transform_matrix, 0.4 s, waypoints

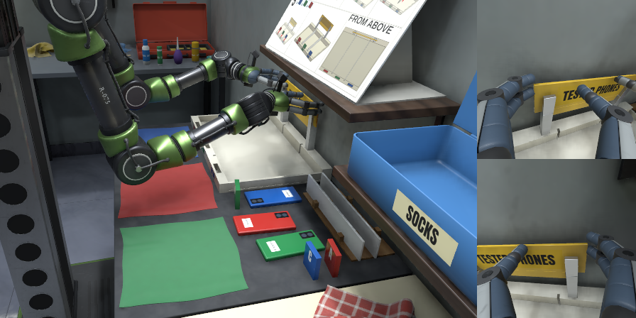R 711 -33 194, 99 10 -12, 10 -99 -3, 91, tips 0 -55 145, 12 53 147, -12 53 146. L 715 170 193, 91 -39 -14, -39 -92 4, 65, tips 0 41 146, 12 -41 146, -12 -41 146. Base. Camera 137 -1103 625, 28 84 -47, 95 -30 3
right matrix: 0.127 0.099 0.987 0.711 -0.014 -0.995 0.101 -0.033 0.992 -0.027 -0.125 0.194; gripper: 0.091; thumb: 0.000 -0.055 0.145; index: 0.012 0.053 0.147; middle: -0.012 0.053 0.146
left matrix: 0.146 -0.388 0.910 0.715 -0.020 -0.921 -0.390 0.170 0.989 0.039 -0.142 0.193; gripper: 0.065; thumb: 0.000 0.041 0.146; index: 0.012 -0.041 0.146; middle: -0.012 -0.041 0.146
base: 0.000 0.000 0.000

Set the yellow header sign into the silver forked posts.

right matrix: 0.130 0.107 0.986 0.712 -0.019 -0.994 0.111 -0.029 0.991 -0.033 -0.128 0.191; gripper: 0.076; thumb: 0.000 -0.054 0.145; middle: -0.012 0.030 0.146
left matrix: 0.150 -0.399 0.905 0.714 -0.015 -0.916 -0.401 0.165 0.989 0.047 -0.143 0.189; gripper: 0.050; middle: -0.012 -0.021 0.144
